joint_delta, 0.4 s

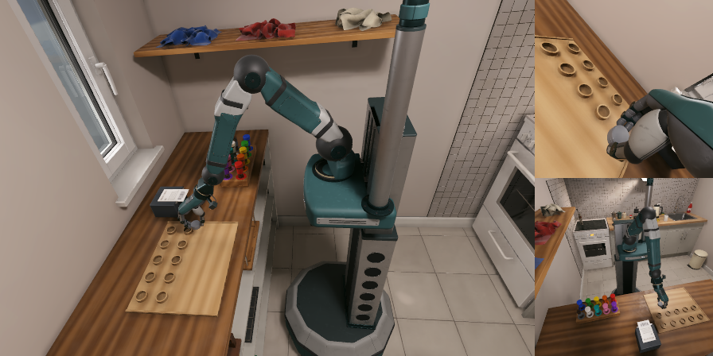R joints -12 36 121 -14 0, 562 123 81, 0 0 -100, 98 21 0, 30, tips 15 23 125, 21 67 126, 4 68 125. Torso joints 727. Base. Camera 118 817 870, 16 -76 -62, -99 -13 -10

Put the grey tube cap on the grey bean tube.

R600427545527499485t500508499i500496499m499498499 B500500500
